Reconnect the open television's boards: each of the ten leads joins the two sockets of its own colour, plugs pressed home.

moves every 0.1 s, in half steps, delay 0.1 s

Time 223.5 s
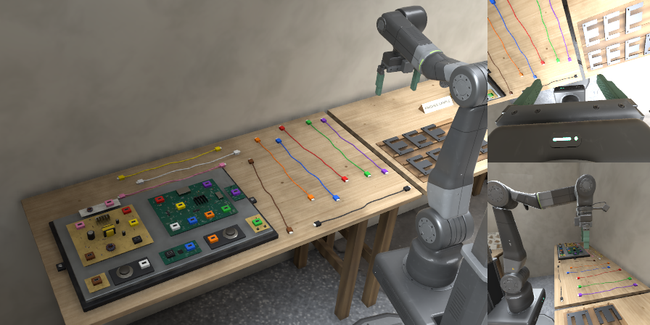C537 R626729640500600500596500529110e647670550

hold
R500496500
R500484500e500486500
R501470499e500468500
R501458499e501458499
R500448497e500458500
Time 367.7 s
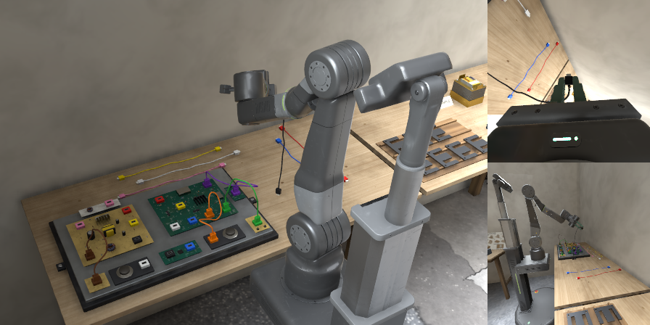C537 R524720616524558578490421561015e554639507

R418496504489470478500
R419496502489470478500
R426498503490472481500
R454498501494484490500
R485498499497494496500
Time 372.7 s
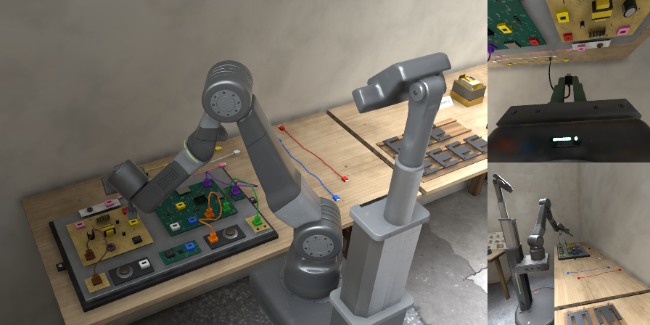C537 R427760556474565571408507461015e501654508

R539562423495486504500
R531564442494490503500
R521562461493494501500
R511552479
R505540491
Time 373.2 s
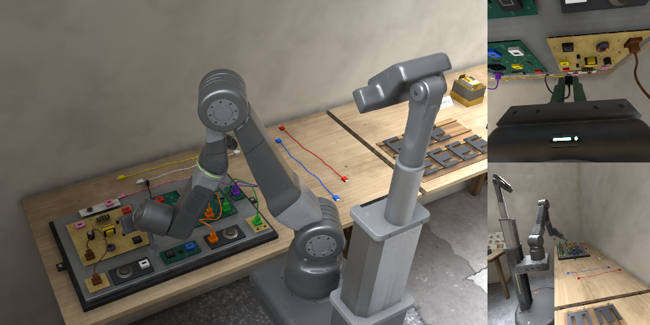C537 R436776538465567566413502451015e497657502

R504522497
R502506501499500502500
hold
hold
hold
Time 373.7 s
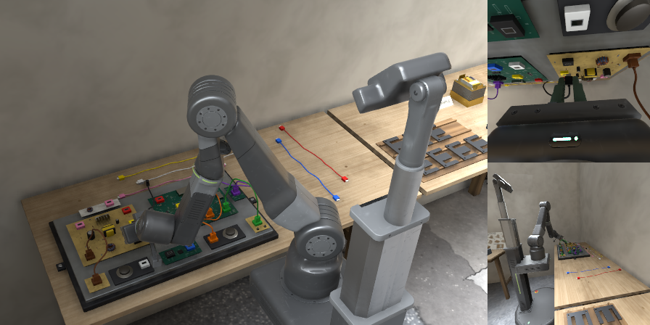C537 R437782537464567565413501451015e493660502

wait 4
R502510501501498498500
R499522502500498496500
R499528502
R502524501
R502520501
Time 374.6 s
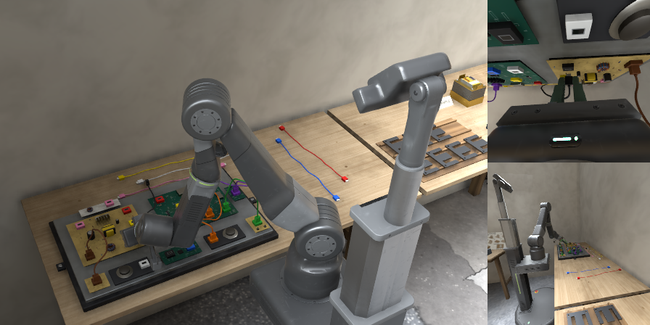C537 R436786537465568565413503450015e489662502

R502516501
R502518501
R502522501
hold
hold
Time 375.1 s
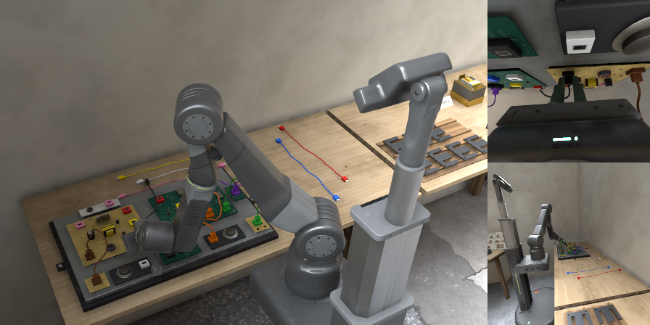C537 R436789537464566566413503450015e486665503

R502506501
R502498501
R502496501
hold
hold
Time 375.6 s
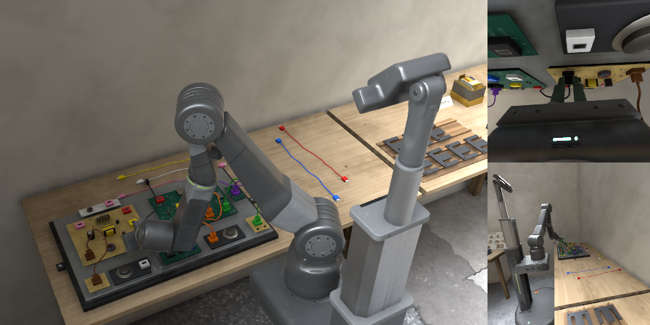C537 R436789537465568565413503450015e487664503

R503496499502500501515
hold
hold
hold
hold
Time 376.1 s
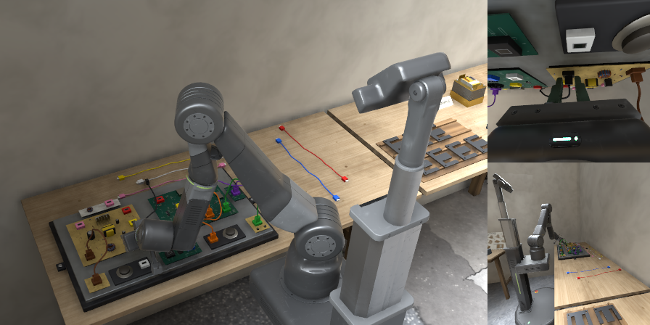C537 R436789537465567565413503450030e486664503

hold
hold
hold
R502498501
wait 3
R502486501498500495500
R503462499498502487500
R504444497492504482500
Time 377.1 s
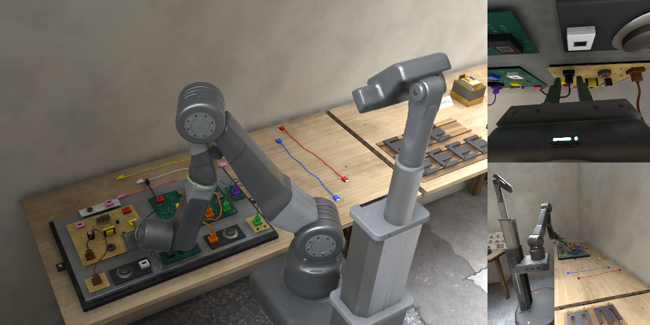C537 R436788537466568565413505450030e488663502

R503436499484504478500
R502436501475504480500
R504442502467504485500
R503446506464504495500
R501446512467508507500
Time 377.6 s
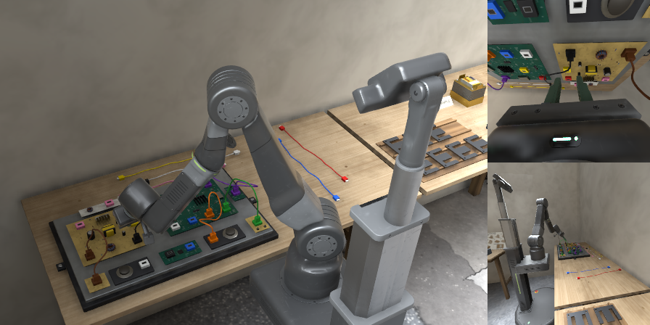C537 R437772537481583552413510451030e505652501

R500448516475516516500
R500452521487524520500
R501458523493530521500
R501462523495530522500
R501464523497530523500
